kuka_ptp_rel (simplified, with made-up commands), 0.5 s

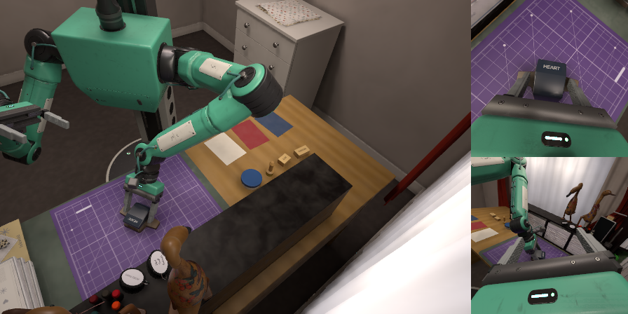R joints 36 16 -13 135 -104 71 -31, 462 -28 313, 27 96 -7, 88 -21 42, 110. L joints -59 141 36 133 39 -48 -78, 518 180 37, 56 -15 -82, -26 -97 0, 79. Torso joints 475. Camera 886 483 844, -63 -3 -78, -13 99 7

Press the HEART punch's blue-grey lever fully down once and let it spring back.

R: PTP_REL {A1 0.11, A2 -0.02, A3 0.00, A4 -0.02, A5 0.00, A6 0.04, A7 0.09}
L: PTP_REL {A1 4.59, A2 0.29, A3 -0.27, A4 0.19, A5 5.25, A6 1.75, A7 -2.57}
